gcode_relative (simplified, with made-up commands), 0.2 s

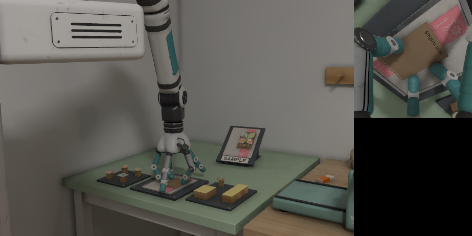R 533 321 23, 0 0 -100, -28 96 0, 52, tips 0 -32 144, 105 -34 137, 20 28 145, -20 29 146, -106 -34 136. Base. Camera -152 -584 404, 60 78 -17, 79 -61 -2

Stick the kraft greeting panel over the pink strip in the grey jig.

G91 G1 X0.0 Y0.0 Z0.0 A0.0 B0.0 C0.0 S71.5
M100 (thumb) 0.0 -3.2 0.0
M100 (middle) 2.1 2.5 -0.2
M100 (ring) -2.2 2.5 -0.2
M100 (little) -1.3 -0.7 -0.7
